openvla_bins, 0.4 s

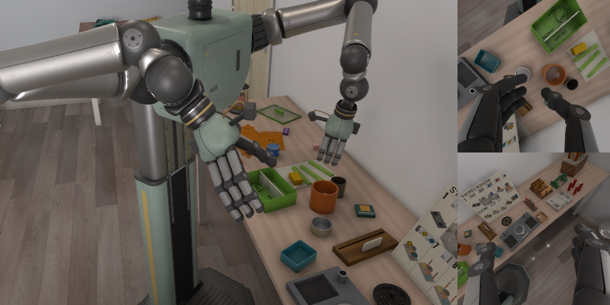R 53 53 717, 64 74 21, -34 52 -79, 126, tips 0 -75 145, 23 74 147, 0 74 147, -23 74 147. L 305 9 1248, -16 80 58, 33 -51 80, 24, tips 0 22 145, 23 -20 147, 0 -20 147, -23 -20 146. Base. Camera 903, 1 -86 -51

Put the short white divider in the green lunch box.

128 128 128 128 128 128 255 128 128 128 128 128 128 128 128 128 128 128 128 164 147 97 117 87 90 47 128 128 128 128 128 128 128 128 128 128 128 128 128 128 128
